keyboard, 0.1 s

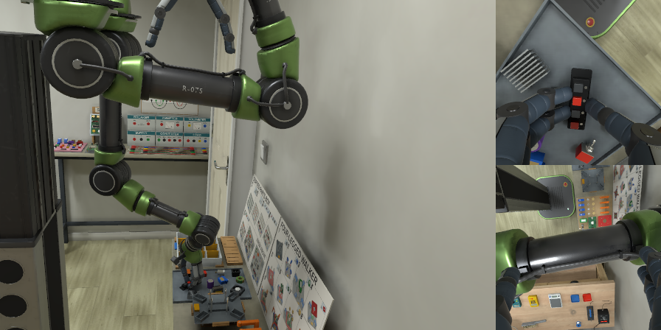R -106 7 772, 0 100 0, 98 0 19, 126, tips 0 -75 146, 12 74 147, -12 74 147. L -138 802 1173, 0 100 1, -74 0 68, 12, tips 0 15 145, 12 -14 146, -12 -14 146. Base. Camera 1625, 2 30 95, 100 -8 0

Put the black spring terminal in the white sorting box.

L> a2 r12 w8 q2 x12
